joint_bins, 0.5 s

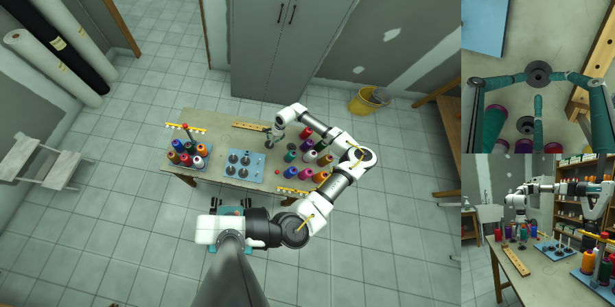R joints 96 53 -106 91 -89 76 -118, 547 -260 52, 0 0 -100, 91 -42 0, 44, tips 0 -28 199, 25 14 199, -24 14 199. Torso joints 336. Base. Camera 75 -7 1035, 36 2 -93, 3 -100 0

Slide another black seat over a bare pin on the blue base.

124 126 127 126 126 124 128 64 128 128 128 128 128 128 128 128 128 128 128 128 128
